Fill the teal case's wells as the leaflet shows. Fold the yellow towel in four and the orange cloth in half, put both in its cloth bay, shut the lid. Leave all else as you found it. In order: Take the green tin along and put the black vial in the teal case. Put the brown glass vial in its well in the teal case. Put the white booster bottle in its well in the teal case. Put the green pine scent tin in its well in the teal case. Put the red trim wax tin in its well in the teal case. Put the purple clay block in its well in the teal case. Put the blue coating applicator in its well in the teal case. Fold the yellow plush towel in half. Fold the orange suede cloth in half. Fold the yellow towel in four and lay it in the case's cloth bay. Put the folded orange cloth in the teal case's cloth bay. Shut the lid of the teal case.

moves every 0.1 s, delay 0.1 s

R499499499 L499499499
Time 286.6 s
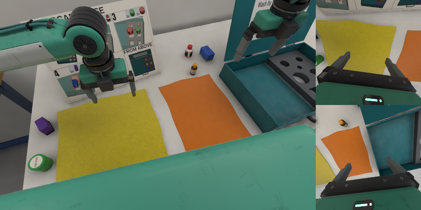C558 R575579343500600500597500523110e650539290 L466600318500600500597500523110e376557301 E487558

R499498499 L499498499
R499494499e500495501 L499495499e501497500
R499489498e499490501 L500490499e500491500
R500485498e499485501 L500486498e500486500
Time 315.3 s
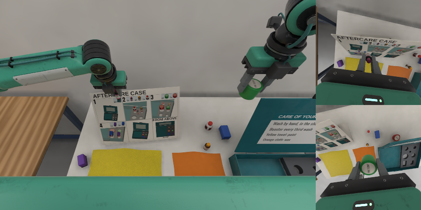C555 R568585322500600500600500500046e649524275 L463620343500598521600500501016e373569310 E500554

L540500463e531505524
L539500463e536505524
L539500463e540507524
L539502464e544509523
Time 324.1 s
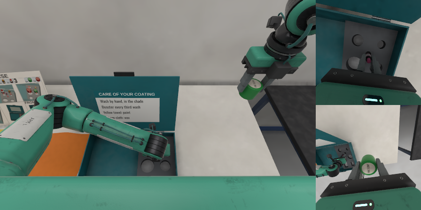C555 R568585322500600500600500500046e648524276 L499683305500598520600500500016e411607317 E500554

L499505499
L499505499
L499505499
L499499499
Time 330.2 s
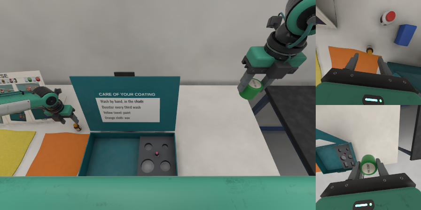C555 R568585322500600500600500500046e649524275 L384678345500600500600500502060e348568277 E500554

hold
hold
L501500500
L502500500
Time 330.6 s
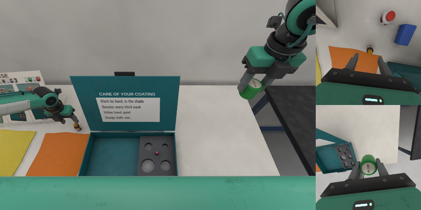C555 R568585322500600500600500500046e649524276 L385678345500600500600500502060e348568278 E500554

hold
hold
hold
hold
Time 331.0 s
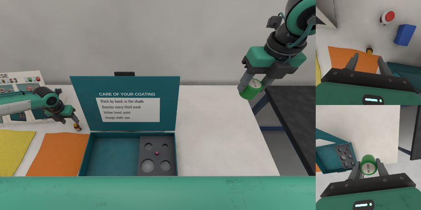C555 R568585322500600500600500500046e649524276 L385678345500600500600500502060e348568278 E500554

L503513501500501501500
L506527502e511511518
L505533501e512515518
L502529500e510513514
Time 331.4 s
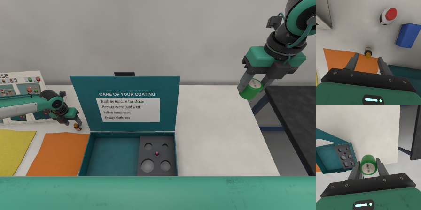C555 R568585322500600500600500500046e649524276 L386687346500600500600500501060e351573283 E500554

L501522498
L500511499
L500504499
hold
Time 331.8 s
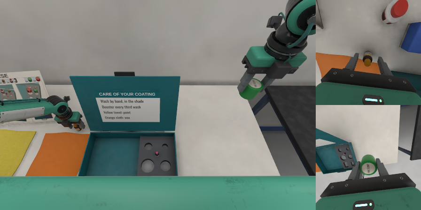C555 R568585322500600500600500500046e649524275 L386694346500600500600500501060e353575285 E500554

hold
L500499499500500500461
hold
hold
hold
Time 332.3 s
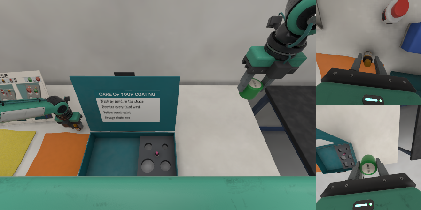C555 R568585322500600500600500500046e649524275 L386694346500600500600500501027e353575285 E500554

hold
hold
L500499499500500500492
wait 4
L500498498
hold
hold
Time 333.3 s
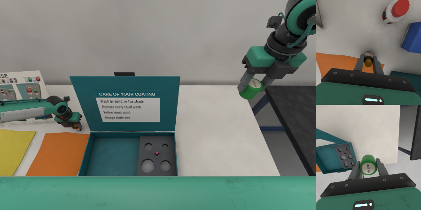C555 R568585322500600500600500500046e649524275 L386694346500600500600500501027e353575285 E500554

hold
L500476499
L500453496
L495450483
L491460468
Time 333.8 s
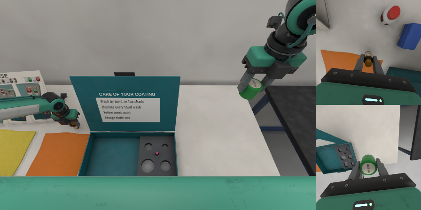C555 R568585322500600500600500500046e649524275 L386681345500600500600500501027e348569277 E500554

L488471456
L492479451e484486456
L512486456e491492471
L534490467e498497493
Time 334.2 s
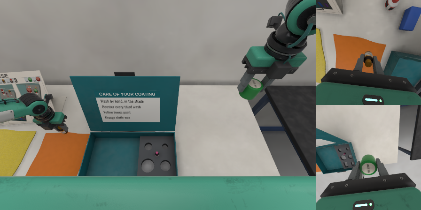C555 R568585322500600500600500500046e649524276 L383670327500600500600500501027e341563260 E500554

L549494482
L555497493
L557499497
L558499498
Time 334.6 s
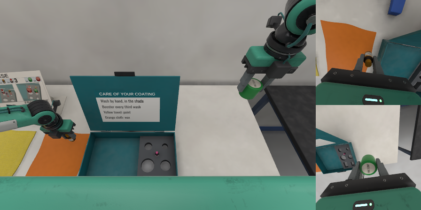C555 R568585322500600500600500500046e649524276 L403668320499600500600501501027e344566269 E500554

L557499498e520511544
L556499497e525511546
L557499498
L557499498
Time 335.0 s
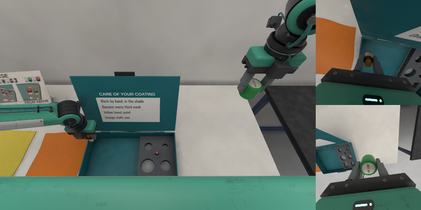C555 R568585322500600500600500500046e649524276 L428668320499600500600501501027e354571288 E500554

L557499499
L556499499e538515542
L555499499e542513541
L555499498500501500500e545514538
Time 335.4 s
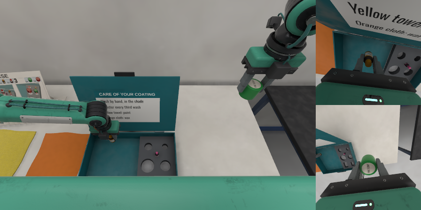C555 R568585322500600500600500500046e649524275 L452668319500600500600500501027e370578306 E500554

L556499498e547515534
L557499499e549515531
L556499499e551515527
L556499499e552513524
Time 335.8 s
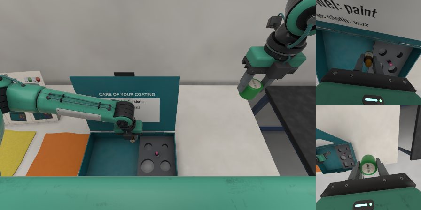C555 R568585322500600500600500500046e648524275 L476668319499600500600501500027e391584319 E500554

L556499499e554511521
L554501498
L547508498
L539516499
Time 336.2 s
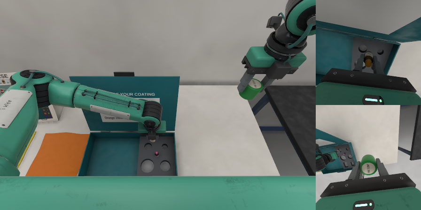C555 R568585322500600500600500500046e648524275 L500669319499600499600501500027e413590326 E500554

L522526499
L506530499e511515496
L498521499
L498507500
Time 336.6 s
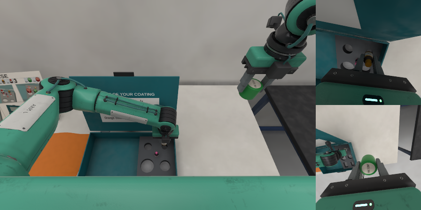C555 R568585322500600500600500500046e648524275 L508680319499600500600501500027e420596325 E500554

hold
hold
hold
L500501498
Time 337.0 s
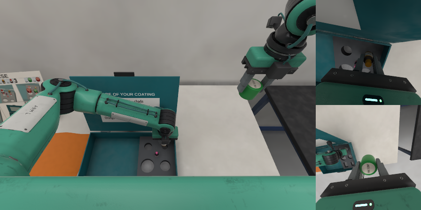C555 R568585322500600500600500500046e648524275 L508681319499600500600501500027e420596325 E500554

L500503496
L501504495
L501503496
L501503497
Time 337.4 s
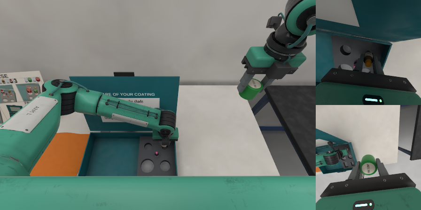C555 R568585322500600500600500500046e648524275 L509682318499600500600501500027e421598325 E500554

L500504497
L500504498
L499504499
L499505499
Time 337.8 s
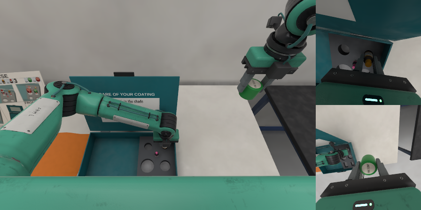C555 R568585322500600500600500500046e648524275 L509684317499600500600501500027e422599324 E500554

L499505499
L499505499
L499505499
L499505499
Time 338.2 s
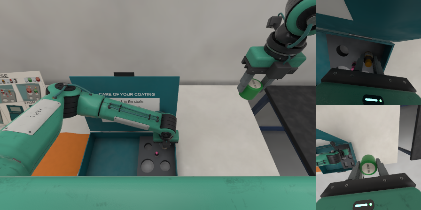C555 R568585322500600500600500500046e648524275 L509687317499600500600501500027e422601324 E500554

L499505499
L499504499
L499503499
hold
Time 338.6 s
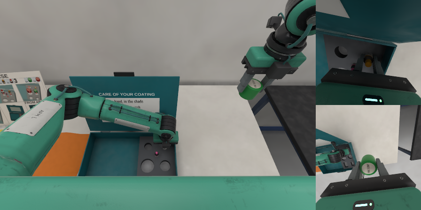C555 R568585322500600500600500500046e648524275 L509689317499600500600501500027e422602323 E500554

hold
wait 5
L499499499500500500510
hold
hold
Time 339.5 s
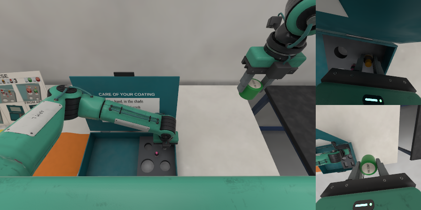C555 R568585322500600500600500500046e648524275 L509690317499600500600501500037e422602323 E500554

hold
L498493499
L496472499e494484507
L489457499e485474509
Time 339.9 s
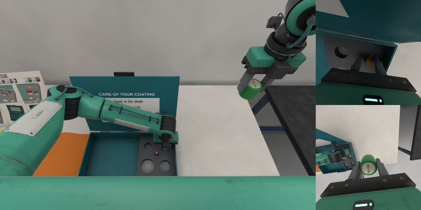C555 R568585322500600500600500500046e648524275 L509687317499600500600501500037e421599324 E500554

L471463499e469475504
L454479499e456481496
L444491499e448486489
L442496500e447487484
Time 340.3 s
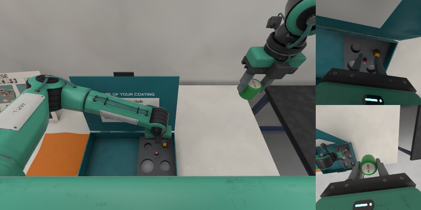C555 R568585322499600500600501500046e648524275 L495674317500600500600500500037e403590323 E500554

L443498499e448487480
L444498499500500500500e449485477
L444499499e451484474
L444498500e453484471
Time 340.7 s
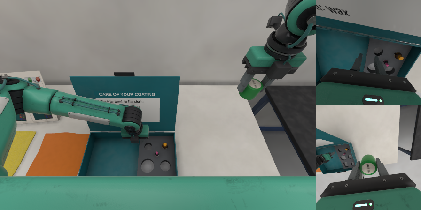C555 R568585322500600500600500500046e649524275 L471674317500600500600500500037e381584313 E500554

L443498499e455483468
L443498499e458482466
L443498499e460481463
L443498500e463481461
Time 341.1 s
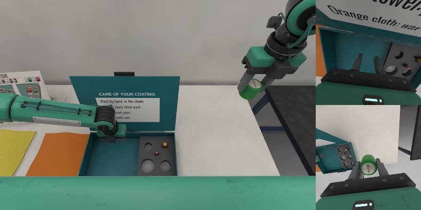C555 R568585322500600500600500500046e649524275 L446673317500600500600500500037e362576298 E500554

L444499499
L444498500500499500500
L444498500
L445498500
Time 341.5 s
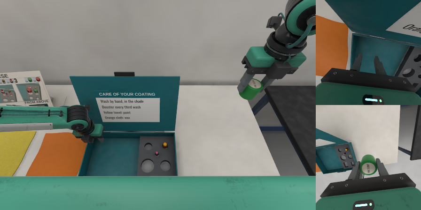C555 R568585322500600500600500500046e649524276 L422672318500600500600500501037e349569279 E500554

L444498500e482486462
L445498502e486487466
L445498508e490489473
L450498518500500500507
